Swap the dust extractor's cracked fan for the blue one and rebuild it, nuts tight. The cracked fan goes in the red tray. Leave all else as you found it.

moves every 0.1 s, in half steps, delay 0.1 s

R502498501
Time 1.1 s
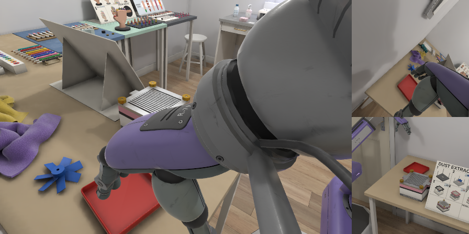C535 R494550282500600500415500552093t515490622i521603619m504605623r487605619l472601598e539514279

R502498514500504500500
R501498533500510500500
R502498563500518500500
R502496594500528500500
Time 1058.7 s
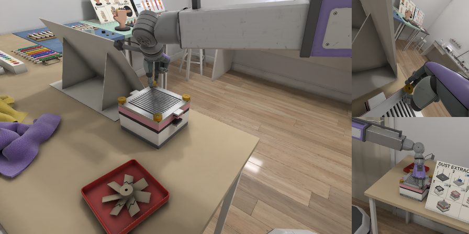C535 R483583421499600500514500599017t515530621i524562623m506562623r492529568l483530559e506529382

hold
Rt502516495i498490498m500490496
R503496498500498500500t501507498i499496499m500496498r500499500l500500501
R503496498500492500500t500499500i500501500m499500500r500500502
R502496499499460498500m499500500
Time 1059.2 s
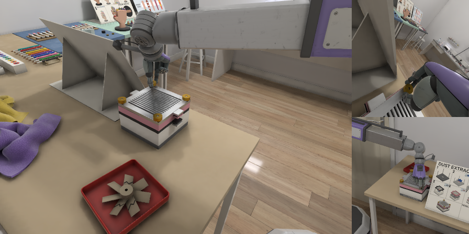C535 R483583421500600500515500599018t516530622i524563623m506563623r492529566l483531557e505529382

R502496499497422499500t500499500m499500500
R503498498498402501500t500499500i500500499m500501500
R503498498499398503500t500497500i500502500m501502500
R502498499499396503500t500495500i500507500m501507499r500500502l500500502
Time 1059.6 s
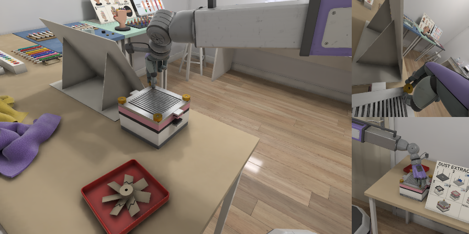C535 R483583421501600499468501595021t516529622i525565623m505564624r492529568l483530558e517529384

R501498502499398503500t500497500i499507499m501507499r500500504l500501505
R502498503500430504500i499504499r500500505l500500505
R502496503500472504500m501501500l500500506
Rt499500500i500499500r500501503l500501507
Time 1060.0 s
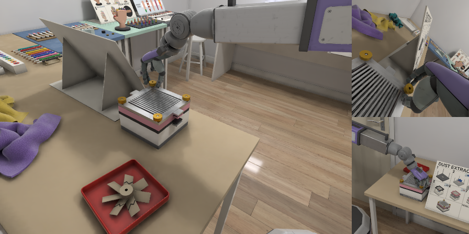C535 R483583420501600500417501555032t516525622i524571623m506572623r492529571l483531562e528529394

Rr500501503
Ri500503501m500499500r499502504l500502505
Rt500504500i500500501m500496500r499502503
Ri500497500m500495500
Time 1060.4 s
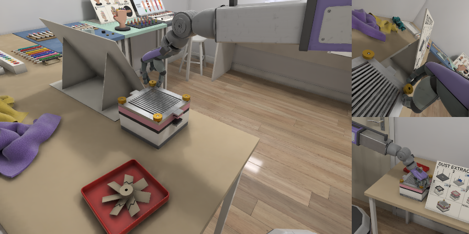C535 R483583421500600500415500553032t515525622i524572623m507571623r492530577l482532569e529529395

Ri500493500m500495500
Rt500503501i500492500m500495500l500500501
Rt500503501i500494500m500495500
Rt500501500i500493499m500495500
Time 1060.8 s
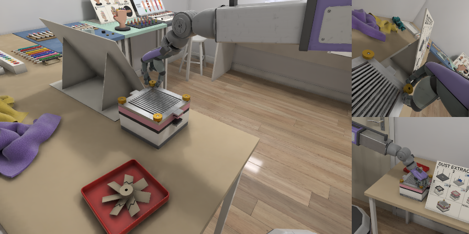C535 R483583421500600500415500553022t515528622i524565623m507565623r491532579l482532570e529529395

Rt500503499i500498499m500498499
Rt501511496i499494499m499495498r500499497l501500499
Rt502519493i498491498m499491496r500499496l501499496
R502498499500502500500t502517494i498492498m499492497r500499496l502499496
R502498499500532500500t502515495r500499496l502499496
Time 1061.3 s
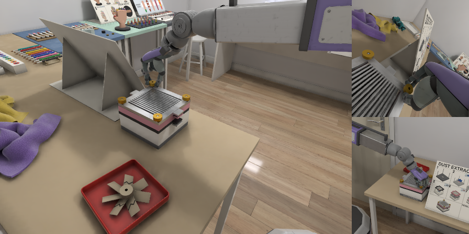C535 R483583421500600500415500553018t515530622i524563623m506563623r491531576l482531568e529529395

R502498499500572500500r500499496l502500496
R502498499500596500500t503516495i499491498m500492497r500499496l501499496
R502498499502604499500t503517494i499489498m500491496r500499496l501499496
R502498499502606499500t503519493i498488497m500489495r500499496l501499496
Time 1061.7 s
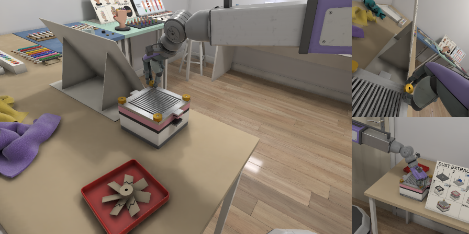C535 R483583421500600499446501584018t514531621i524564623m506564623r491530573l484531563e523529387

R502498499502606499500r500499496
R502498499502578499500r500499496
Rr500499496l500501499
R503498501499508498500
